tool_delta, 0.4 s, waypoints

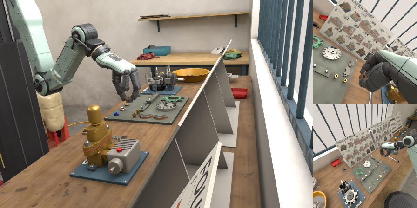R -117 253 855, 7 100 -4, 90 -8 -42, 15, tips 20 38 148, 31 72 150, 8 72 150, -14 51 68. Base. Camera 363, -2 32 95, 100 7 0

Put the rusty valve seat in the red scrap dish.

R638541492496500506485t501512497i499495498m500494497r500499501 B500500500
